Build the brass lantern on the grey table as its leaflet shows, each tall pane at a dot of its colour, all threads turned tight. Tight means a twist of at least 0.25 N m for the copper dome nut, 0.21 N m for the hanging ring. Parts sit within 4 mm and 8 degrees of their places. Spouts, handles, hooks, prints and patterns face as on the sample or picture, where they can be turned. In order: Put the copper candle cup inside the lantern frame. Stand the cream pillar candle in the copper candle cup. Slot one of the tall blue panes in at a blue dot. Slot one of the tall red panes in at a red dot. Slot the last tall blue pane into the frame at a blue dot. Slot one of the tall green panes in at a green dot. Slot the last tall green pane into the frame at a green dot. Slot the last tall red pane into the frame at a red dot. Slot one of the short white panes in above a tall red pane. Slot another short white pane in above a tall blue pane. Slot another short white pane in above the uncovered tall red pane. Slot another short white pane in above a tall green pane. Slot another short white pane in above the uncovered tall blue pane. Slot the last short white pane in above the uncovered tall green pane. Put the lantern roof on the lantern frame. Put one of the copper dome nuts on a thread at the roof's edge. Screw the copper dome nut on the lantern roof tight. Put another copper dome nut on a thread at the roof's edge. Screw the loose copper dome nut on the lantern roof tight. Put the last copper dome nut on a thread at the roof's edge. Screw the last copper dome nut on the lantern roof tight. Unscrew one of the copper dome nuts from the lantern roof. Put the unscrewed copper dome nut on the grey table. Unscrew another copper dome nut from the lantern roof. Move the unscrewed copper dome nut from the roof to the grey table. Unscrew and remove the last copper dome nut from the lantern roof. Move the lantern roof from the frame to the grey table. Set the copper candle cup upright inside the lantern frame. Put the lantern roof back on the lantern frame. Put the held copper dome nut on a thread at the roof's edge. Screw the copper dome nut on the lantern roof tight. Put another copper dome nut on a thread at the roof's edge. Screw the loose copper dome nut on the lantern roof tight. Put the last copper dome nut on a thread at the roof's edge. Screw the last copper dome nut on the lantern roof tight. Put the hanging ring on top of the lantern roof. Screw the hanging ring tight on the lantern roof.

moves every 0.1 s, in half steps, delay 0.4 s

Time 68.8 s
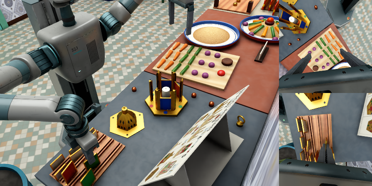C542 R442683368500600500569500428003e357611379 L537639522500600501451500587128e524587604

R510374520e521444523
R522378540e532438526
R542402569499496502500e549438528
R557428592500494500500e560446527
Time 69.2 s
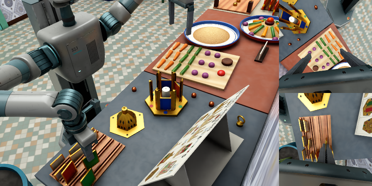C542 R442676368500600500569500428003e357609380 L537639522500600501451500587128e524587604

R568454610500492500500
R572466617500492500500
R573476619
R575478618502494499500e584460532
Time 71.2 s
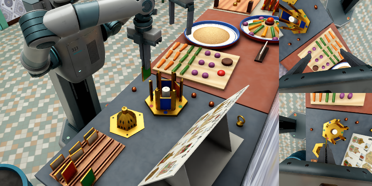C542 R496643452499600499580500440003e416577418 L537639522500600500451500587128e524587604

R499502504
hold
hold
hold
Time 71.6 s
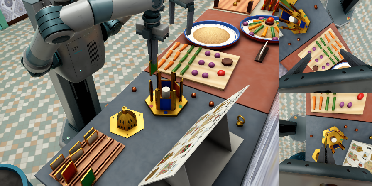C542 R503645462499600499581500442003e426578426 L537640522500600500451500587128e524587604

hold
hold
R495498497
hold
R495498497
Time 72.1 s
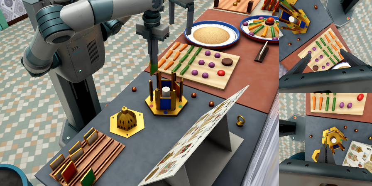C542 R503646462500600499581500442003e426578426 L537640522500600500451500587128e524587604

hold
hold
hold
R496514501502500499500
R496528501
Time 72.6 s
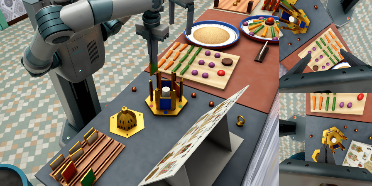C542 R502646462500600499581500442003e425578426 L537640522500600500451500587128e524587604

R496540501
R498544499
R498556499
R496570499
R496594501e520534482
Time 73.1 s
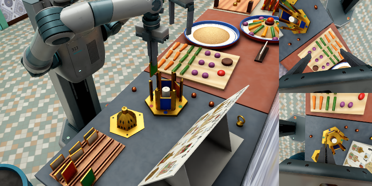C542 R502649462500600500581500442003e426579424 L537639522500600500451500587128e524587604

R498610501e524542481
R498610501e525542485
R498598501
R496570501
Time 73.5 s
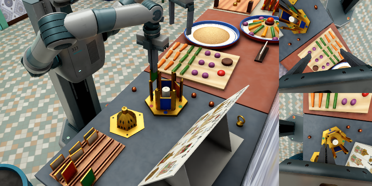C542 R502658462500600500581500442003e427582422 L537639522500600500451500587128e524587604

R496548501
R496524499
hold
hold
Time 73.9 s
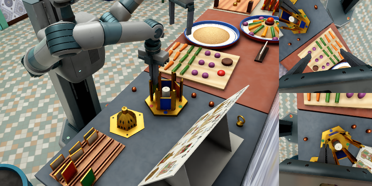C542 R502678462500600500581500442003e432589419 L537640522500600500451500587128e524587604

hold
R498498501500500500511
hold
hold
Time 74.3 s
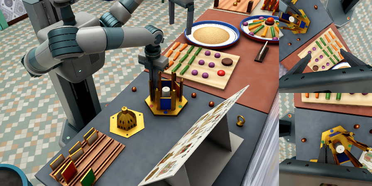C542 R502681462500600500581500442003e432591419 L537639522500600500451500587128e524587604

hold
R496496499
R496478499
R498454499
R498418501
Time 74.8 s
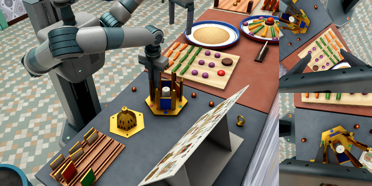C542 R502681462500600500581500442014e432591419 L537640522500600500451500587128e524587604

R498388501e478458517
R495366497e472452520
R490360488e468452519
R478370467e459460503
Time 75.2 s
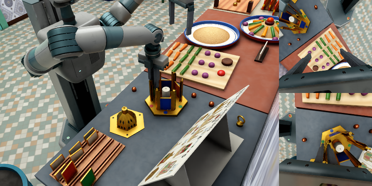C542 R502678462500600500581500442014e432590419 L537640522500600500451500587128e524587604

R465388441e448470484
R448424413500498500500e434484456
R436462391500496500500e426500438
R429496381e423514424
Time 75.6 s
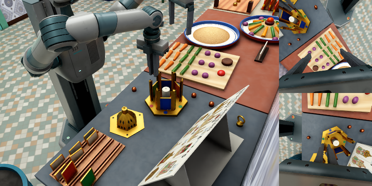C542 R502659461500600500581500442014e427582422 L537639522500600500451500587128e524587604

R428516377500496500500e421526420
R428524377e422532422
R428528377500496500500e422534429
R428528379
